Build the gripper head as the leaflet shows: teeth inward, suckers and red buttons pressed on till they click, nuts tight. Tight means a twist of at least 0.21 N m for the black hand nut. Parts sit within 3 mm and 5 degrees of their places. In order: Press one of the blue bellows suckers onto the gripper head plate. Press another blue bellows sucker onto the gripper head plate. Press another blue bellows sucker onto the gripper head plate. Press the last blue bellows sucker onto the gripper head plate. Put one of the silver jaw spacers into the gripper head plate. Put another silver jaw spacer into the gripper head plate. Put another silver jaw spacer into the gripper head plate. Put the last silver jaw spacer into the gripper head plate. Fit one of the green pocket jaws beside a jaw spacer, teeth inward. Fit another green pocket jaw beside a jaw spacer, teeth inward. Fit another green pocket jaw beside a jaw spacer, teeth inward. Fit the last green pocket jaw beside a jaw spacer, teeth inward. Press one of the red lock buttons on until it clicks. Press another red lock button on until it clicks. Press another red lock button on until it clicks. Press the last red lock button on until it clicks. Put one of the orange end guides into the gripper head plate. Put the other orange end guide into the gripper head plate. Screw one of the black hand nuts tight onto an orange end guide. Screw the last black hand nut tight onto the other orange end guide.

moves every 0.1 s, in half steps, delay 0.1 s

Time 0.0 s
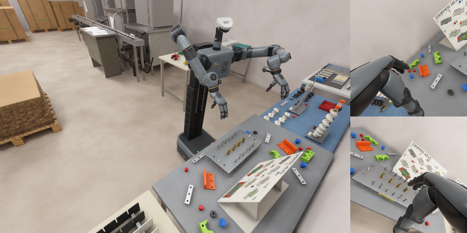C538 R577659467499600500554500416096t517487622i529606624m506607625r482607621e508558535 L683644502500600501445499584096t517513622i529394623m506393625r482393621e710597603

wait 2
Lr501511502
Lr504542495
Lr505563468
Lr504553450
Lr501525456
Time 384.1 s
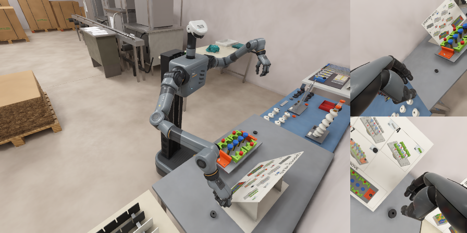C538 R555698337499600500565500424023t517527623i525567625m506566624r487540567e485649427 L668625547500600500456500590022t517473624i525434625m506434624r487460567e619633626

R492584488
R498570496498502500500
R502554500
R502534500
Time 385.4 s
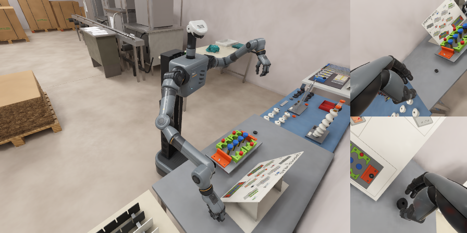C538 R554719337499600499563500423043t517517623i526577625m506577625r487540567e492656430 L668625547500600500456500590022t517473624i525434625m506434624r487460567e619633626

R500522500i500501500
hold
hold
hold
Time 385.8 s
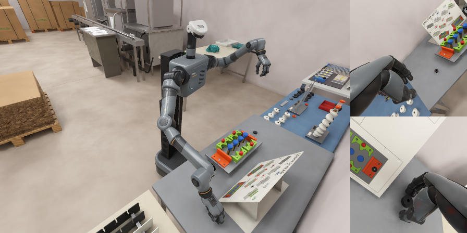C538 R554723337500600499564500423046t517516624i526578625m506578624r487540567e493656430 L668625547500600500456500590022t517473624i525434625m506434624r487460567e619633626

hold
Rt500505500i500495500m500495500
hold
Rt500505500i500495500m500495500
R500500500t500504500i500495500m500495500
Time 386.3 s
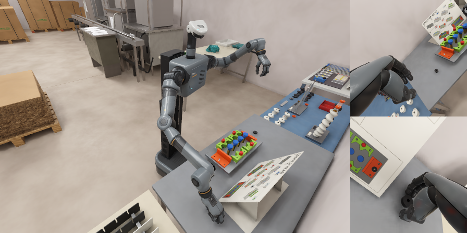C538 R554723337499600499563500423037t517520624i526573625m506574624r487540567e493656430 L668625547500600500456500590022t517473624i525434625m506434624r487460567e619633626

Rt500504500i500495500m500495500
Rt500504500i500495500m500495500
Rt500504500i500495500m500495500
Rt500504500i500495500m500495500
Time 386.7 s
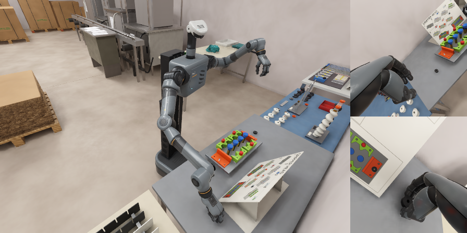C538 R554723337499600499563500423028t517523624i525568625m506568624r487540567e493656430 L668625547500600500456500590022t517473624i525434625m506434624r487460567e619633626

Rt500499500i500499500m500495500
Rt500499500i500501500m500498500
Rt501511498i500495499m500497499r500500499
Rt502521495i499490498m500493497r500500497
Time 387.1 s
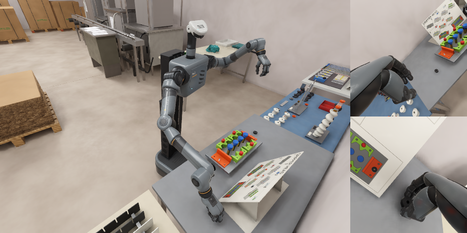C538 R554723337499600499563500423027t516523624i525567625m506565625r487540567e493656430 L668625547500600500456500590022t517473624i525434625m506434624r487460567e619633626

R500492500t502517496i499492498m500495497
R500482500t502517495i499491497m500493497r500500497
R500466500t502517495i499490497r500500497e482488496
R500450502r500500497e476482493
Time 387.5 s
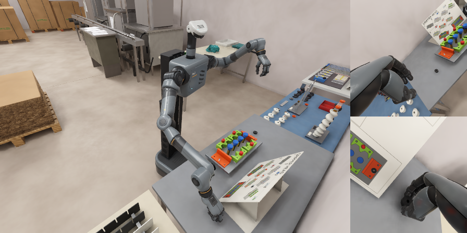C538 R554721337499600499563500423023t516526623i525566625m506565624r487541563e491655430 L668625547500600500456500590022t517473624i525434625m506434624r487460567e619633626

R500452502r500500497
R500476502r500500497
R500494500
Rr500501497
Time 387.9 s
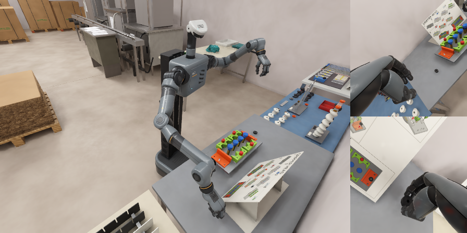C538 R554713338499600499563500423022t516527623i525566625m506565624r487541559e488653429 L668625547500600500456500590022t517473624i525434625m506434624r487460567e619633626

hold
hold
R500476500r500501499
R500450502
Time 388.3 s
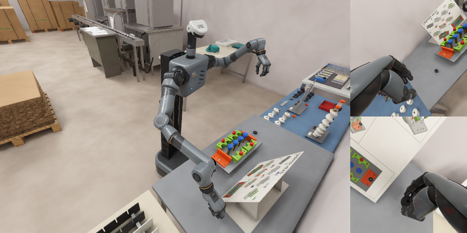C538 R554712337499600499563500423022t516527623i525566625m506565624r487542557e488653429 L668625547500600500456500590022t517473624i525434625m506434624r487460567e619633626

R504428510t502518495i499489497m500492497
R508422522500502500500r500501500
R515428548500506500500t503519495i499488497
R520444572500508500500t503522493i499487496m500490496
